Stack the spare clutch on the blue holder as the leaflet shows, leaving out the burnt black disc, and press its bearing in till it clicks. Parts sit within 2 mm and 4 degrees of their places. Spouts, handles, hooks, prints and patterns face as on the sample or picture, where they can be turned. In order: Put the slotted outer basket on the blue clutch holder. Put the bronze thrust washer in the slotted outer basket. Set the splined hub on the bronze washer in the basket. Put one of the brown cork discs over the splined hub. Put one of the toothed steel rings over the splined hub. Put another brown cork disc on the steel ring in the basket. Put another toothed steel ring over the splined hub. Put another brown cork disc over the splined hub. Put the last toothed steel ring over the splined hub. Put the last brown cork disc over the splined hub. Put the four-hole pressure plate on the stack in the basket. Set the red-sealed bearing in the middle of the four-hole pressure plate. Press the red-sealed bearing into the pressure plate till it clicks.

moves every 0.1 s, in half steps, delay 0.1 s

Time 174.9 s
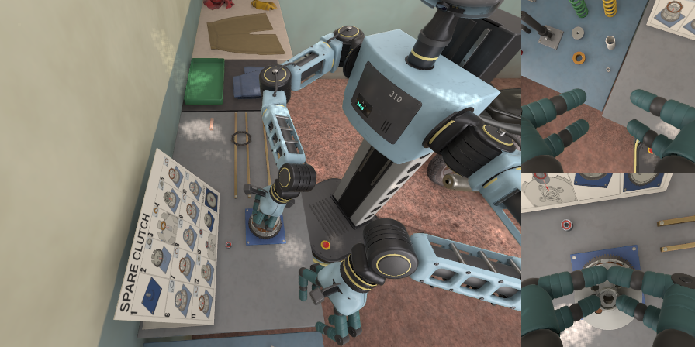C554 R504660330462593503509500600000t519492607i519507606m481516610r481484610e516601404 L532633264464588471458512590041t519528613i519472613m481472613r481528613e627586267

Rt500506495i500491493m500487490r500513490
Rt500510493i500486489m500482486r500518486
Rt500507495i500490492m500483486r500517486
Rt500503498i500496497m500487490r500513490
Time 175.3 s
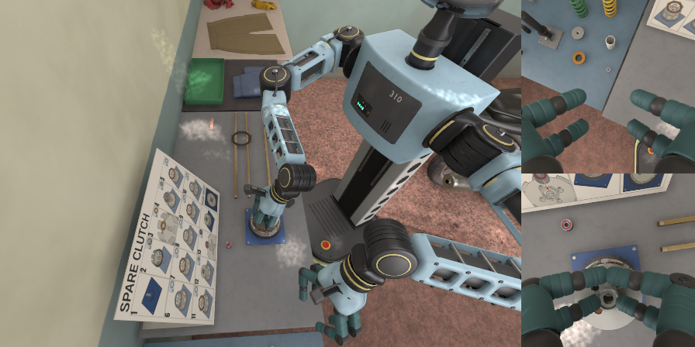C554 R504660330462593503509500600000t519494605i519504604m481516609r481484609e516601404 L532633264464588471458512590041t519528613i519472613m481472613r481528613e627586267

Rt500499501i500501501m500492495r500508495
Rt500496503i500505504m500497498r500503498
Rt500496502i500505503
Rt500498501i500503502m500496498r500504498
Rt500504497i500494496m500490493r500510493
Rt500509493i500488490m500484488r500516488
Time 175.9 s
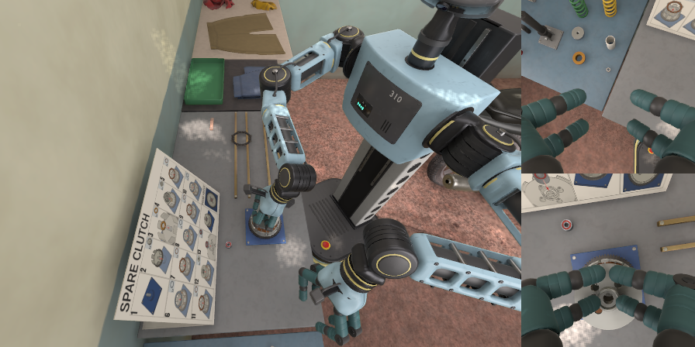C554 R504660330462593503509500600003t519490608i519509607m481516610r481484610e516601404 L532633264464588471458512590041t519528613i519472613m481472613r481528613e627586267

R500502503499500499500t500509493i500487489m500482486r500518486
R500506503t500505497i500493494m500484488r500516488
R502510504t500501500i500498499m500489492r500511492
R502512504500500497500t500498502i500502502m500494496r500506496
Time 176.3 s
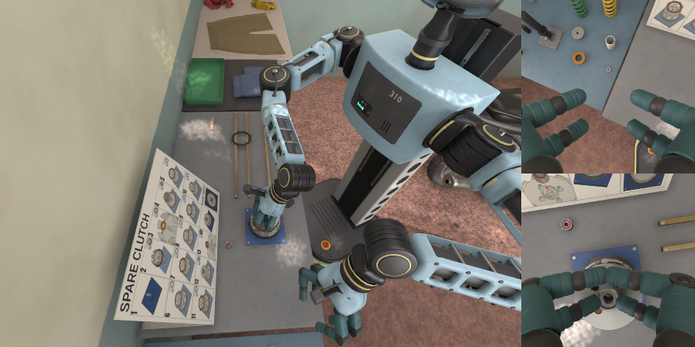C554 R504660330463593503509500600000t519494605i519504604m481516610r481485610e516601405 L532633264464588471458512590041t519528613i519472613m481472613r481528613e627586267

R502512504t500496503i500505503m500497498r500503498
R500512503
R501512501t500500499i500500499m500494497r500506497
R501512501t500506495i500492494m500488491r500512491
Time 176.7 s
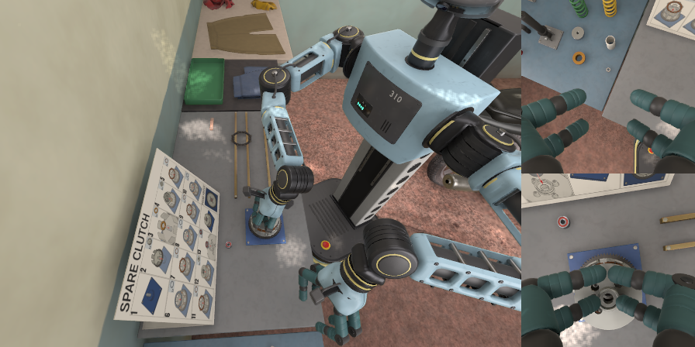C554 R504663331464593503509500600002t519490608i519508607m481516610r481484610e516602405 L532633264464588471458512590041t519528613i519472613m481472613r481528613e627586267

R501512501t500510492i500487489m500482486r500517486
R500510503t500508495i500489492
R500508503t500504498i500494496m500485489r500515489
Rt500500501i500499500m500490493r500510493
